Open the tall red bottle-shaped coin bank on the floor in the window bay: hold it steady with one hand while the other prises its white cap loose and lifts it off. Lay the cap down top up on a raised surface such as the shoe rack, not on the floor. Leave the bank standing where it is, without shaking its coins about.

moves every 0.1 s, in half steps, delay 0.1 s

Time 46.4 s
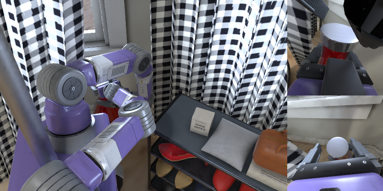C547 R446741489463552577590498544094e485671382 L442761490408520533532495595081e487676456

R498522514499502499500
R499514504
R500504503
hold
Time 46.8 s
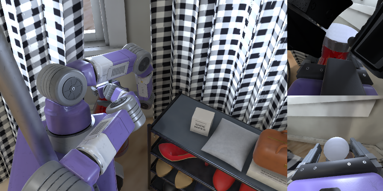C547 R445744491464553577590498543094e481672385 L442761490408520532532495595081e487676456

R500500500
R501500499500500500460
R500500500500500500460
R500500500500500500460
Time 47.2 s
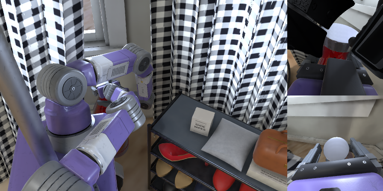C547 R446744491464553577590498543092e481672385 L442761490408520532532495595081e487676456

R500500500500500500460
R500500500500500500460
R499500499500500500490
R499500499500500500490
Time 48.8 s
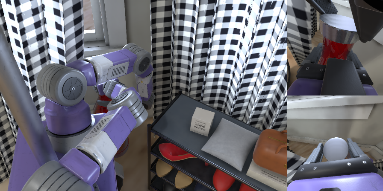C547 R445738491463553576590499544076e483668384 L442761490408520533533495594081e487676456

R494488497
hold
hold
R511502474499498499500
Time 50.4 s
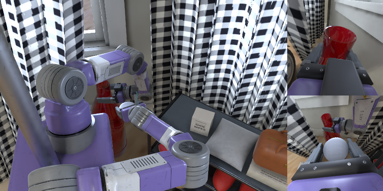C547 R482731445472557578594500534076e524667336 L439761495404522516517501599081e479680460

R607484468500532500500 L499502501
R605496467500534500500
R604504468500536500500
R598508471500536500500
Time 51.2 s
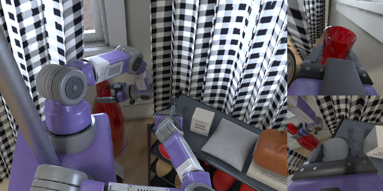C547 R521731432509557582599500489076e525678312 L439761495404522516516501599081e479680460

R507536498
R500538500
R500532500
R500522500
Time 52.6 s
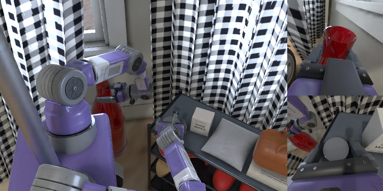C547 R522740432511557582599500487088e522685312 L439762495404522516516501599094e479681460

hold
R500488497 L510492498
R498466490 L530478495
R496442477 L546460489
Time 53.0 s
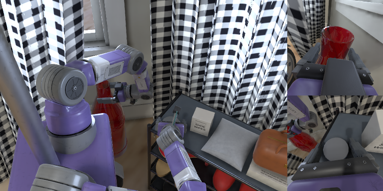C547 R522737431511557582599500487088e523683311 L442759495404522516516501599094e481679460

R496426466 L556444481
R496422463 L552436477
R495432465 L542440476
R495452476 L526458484e521456489
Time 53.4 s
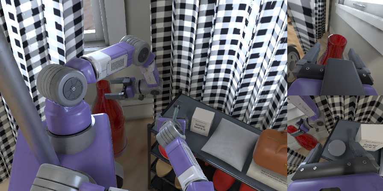C547 R521721423511557582599500487088e526671303 L453747490404522516517501599094e487666459

R500480489 L512480493501500501500
hold
hold
hold
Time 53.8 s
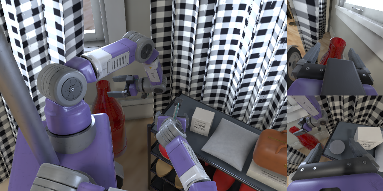C547 R521718421511557582599500487088e527668301 L455744489404522516517500599094e489663458

hold
hold
hold
hold
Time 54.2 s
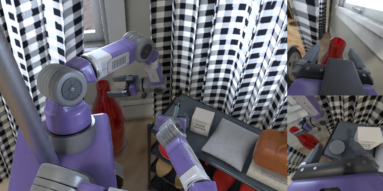C547 R521718422510557582599500487088e527668301 L455744489404521516517500599094e489664458

hold
hold
hold
hold
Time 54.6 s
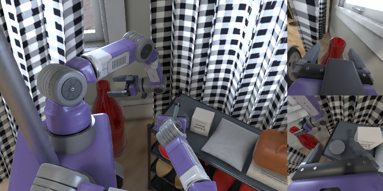C547 R521718422511557582599500487088e527668301 L455744489404521516517500599094e489664458

done
